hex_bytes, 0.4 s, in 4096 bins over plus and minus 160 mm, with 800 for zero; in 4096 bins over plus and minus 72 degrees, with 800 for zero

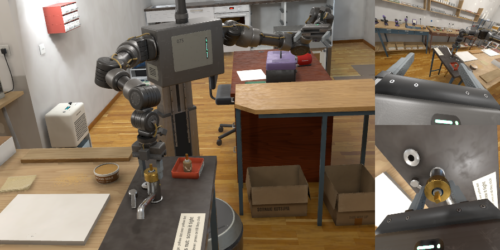R -182 694 1281, 0 100 0, 93 0 -37, 55. L 490 350 1739, -55 17 -82, -83 4 56, 110. Base. Camera 800, -3 37 93, 100 8 0

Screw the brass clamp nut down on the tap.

7FC8048057FE8007BB696800800800800800800000800800800
